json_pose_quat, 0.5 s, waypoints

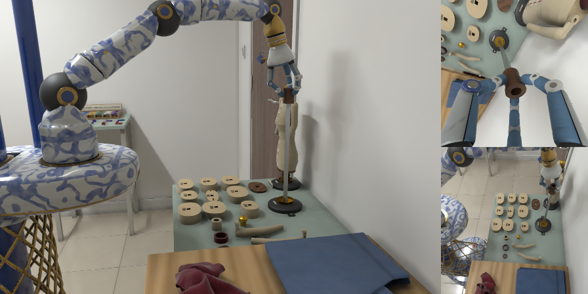R 707 154 403, 26 0 -96, 96 0 26, 30, tips 0 -23 146, 19 10 146, -21 12 146. Base. Camera 331 -967 533, 13 96 -26, 99 -14 -2
{"arm": {"position": [0.707, 0.154, 0.403], "rotation": [0.093, 0.699, 0.702, 0.095], "gripper": 0.030, "thumb": [0.000, -0.023, 0.146], "index": [0.019, 0.010, 0.146], "middle": [-0.021, 0.012, 0.146]}, "base": [0.000, 0.000, 0.000]}

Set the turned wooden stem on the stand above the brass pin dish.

{"arm": {"position": [0.707, 0.154, 0.390], "gripper": 0.015, "thumb": [0.000, -0.014, 0.143], "index": [0.009, 0.004, 0.142], "middle": [-0.013, 0.006, 0.142]}, "base": [0.000, 0.000, -0.001]}
